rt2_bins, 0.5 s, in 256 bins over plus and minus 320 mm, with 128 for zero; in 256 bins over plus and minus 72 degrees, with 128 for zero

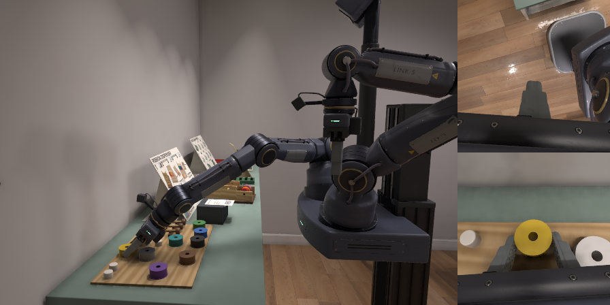R 719 170 25, 71 8 -70, 11 -99 0, 49. L 152 364 322, 0 0 -100, -34 -94 0, 0. Base. Camera 325 1040 444, 9 -99 -13, -100 -9 0

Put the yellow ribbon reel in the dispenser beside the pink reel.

0 128 128 132 128 128 128 165 128 128 128 128 128 128 254 128 128 128
